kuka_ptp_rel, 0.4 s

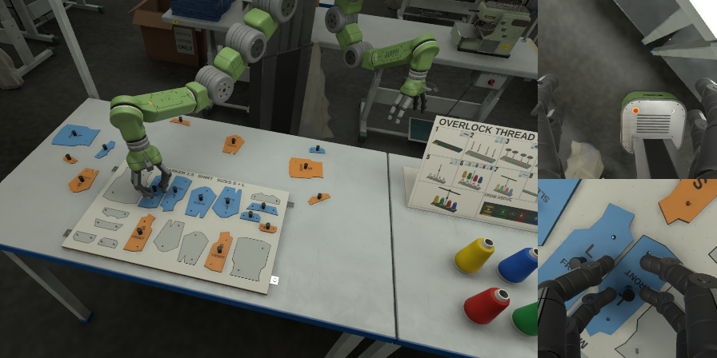R joints 75 53 -7 59 152 125 155, 306 -762 41, 28 1 -96, 0 -100 -1, 24, tips 18 -20 147, 18 20 147, -18 20 146, -18 -20 146. L joints 0 -24 68 82 113 156 -157, 467 194 85, 18 0 -98, 0 -100 0, 126, tips 18 74 147, 18 -74 147, -18 -74 147, -18 74 147. Torso joints 696. Base. Camera 1004 -854 826, -53 40 -75, 55 84 6

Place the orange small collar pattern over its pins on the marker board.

R: PTP_REL {A1 0.93, A2 -5.27, A3 5.45, A4 8.39, A5 -13.74, A6 16.94, A7 -10.89}
L: PTP_REL {A1 -0.01, A2 -0.06, A3 0.07, A4 0.02, A5 -0.03, A6 0.03, A7 -0.02}
